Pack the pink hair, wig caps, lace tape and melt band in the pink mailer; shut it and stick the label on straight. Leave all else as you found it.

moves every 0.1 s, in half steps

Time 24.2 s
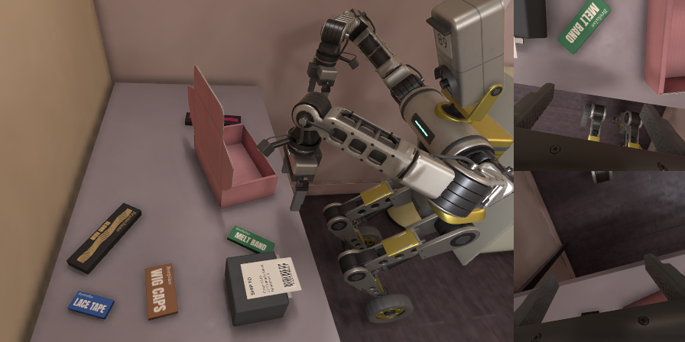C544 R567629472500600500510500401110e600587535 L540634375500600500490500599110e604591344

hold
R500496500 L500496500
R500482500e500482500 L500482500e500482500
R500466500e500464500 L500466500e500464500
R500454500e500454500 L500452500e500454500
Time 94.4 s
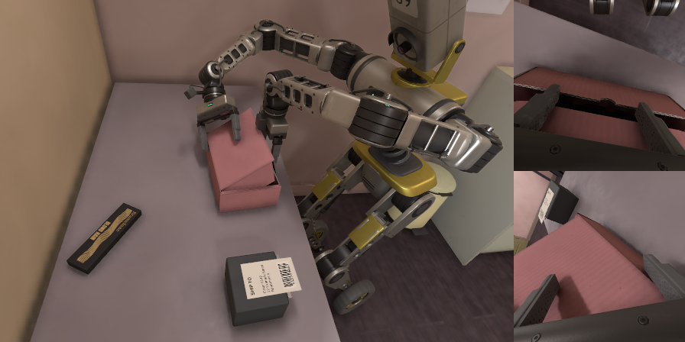C544 R495644422522558421422559522108e524600524 L530648427500600500527500404097e569577369

R510516501500494508500
R510520501499492510500 L496496499
R510520501499490513500 L497496500
R508520500500488514500 L500494500
R507518498502488516500 L507494501
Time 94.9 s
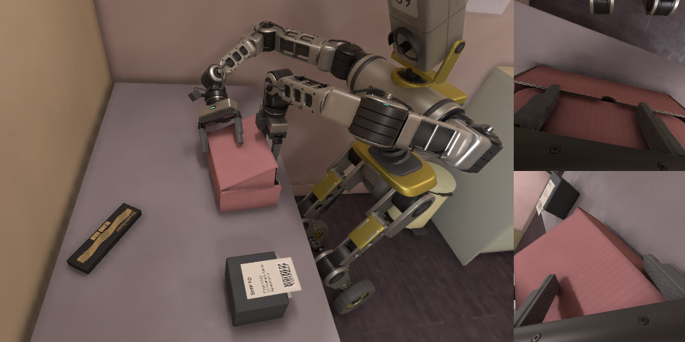C544 R497646422521558422416552515108e524602524 L530647427500600500526500404097e569576369

R506522497503486520500 L511492502
R505524494507480525500 L526484508
R504526493507478531500 L539470511
R501524493505478530500 L540450513
R498522493505480524500 L533438509e518460498
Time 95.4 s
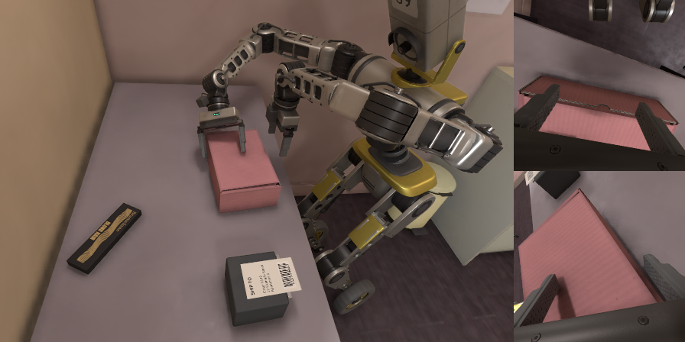C544 R498652421520566428405531502108e523602522 L537641429499600500527500404097e571571367

R497514494503488514500 L519458504
L507486501
L499500501
hold
R500508503 L500502494500498500500
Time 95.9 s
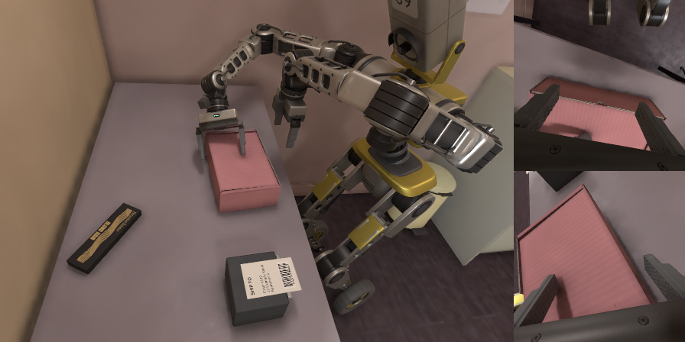C544 R498652420521567429404527497109e522602520 L539635430500600500527500404097e573568367

R500490503e502484504 L502506472499486510500
R499470504502500507469 L505512442501472520482
R498452514498494511500 L510516408502464527500
R495456531496486516460 L512520382502458530500e565474407
R493466546492480520460 L513522372505452535500e579474404
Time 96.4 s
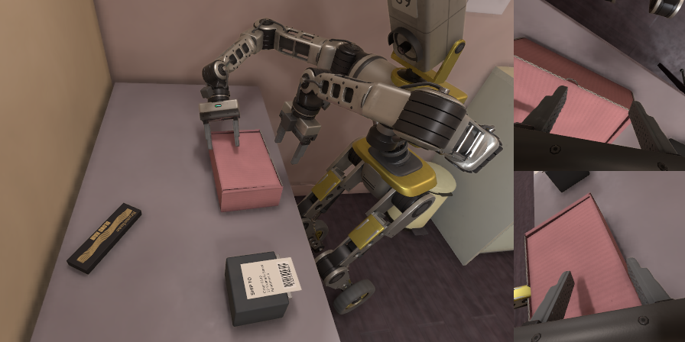C544 R498646422520568429403521493068e524599524 L541638415484599499546506412079e583563351

R493478554491478524460 L514522368510448539482e589486405
R493484551492478523460 L514520368514446543500e596506401
R494488541494482519500 L514520368520444546483e603532402
R497494524496490510500 L514518371526444549500
L514518371531446548500
